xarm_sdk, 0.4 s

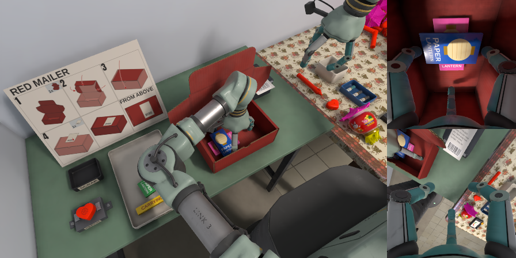R 487 -215 252, 15 15 -98, 5 -99 -15, 74, tips 0 -45 146, 39 23 146, -39 23 146. L 490 45 29, 0 0 -100, 86 51 0, 125, tips 0 71 146, 61 -35 146, -61 -35 147. Base. Camera 163 302 707, 52 -19 -83, -45 -89 -8
right.set_servo_cartesian([487.3, -214.8, 251.8, -171.4, -8.9, 1.6])
right.set_gripper_position(441)
right.move_thumb(0.0, -44.8, 146.3)
right.move_index(38.7, 22.6, 146.5)
right.move_middle(-38.7, 22.6, 146.5)
left.set_servo_cartesian([490.4, 44.6, 29.1, 179.8, 0.0, 120.5])
left.set_gripper_position(746)
left.move_thumb(0.0, 70.5, 146.5)
left.move_index(61.0, -34.9, 146.5)
left.move_middle(-60.7, -35.2, 146.7)
base.move(0.0, 0.0, 0.0)

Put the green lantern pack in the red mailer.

right.set_servo_cartesian([487.4, -214.8, 251.7, -171.5, -8.9, 1.6])
right.set_gripper_position(443)
right.move_thumb(0.0, -44.5, 146.4)
right.move_index(38.8, 23.0, 146.6)
right.move_middle(-38.8, 23.0, 146.6)
left.set_servo_cartesian([490.5, 47.9, 85.9, 179.8, 0.0, 120.6])
left.set_gripper_position(714)
left.move_thumb(0.0, 66.5, 146.5)
left.move_index(57.0, -32.9, 146.5)
left.move_middle(-57.7, -33.3, 146.7)
base.move(-0.1, 0.1, 0.0)
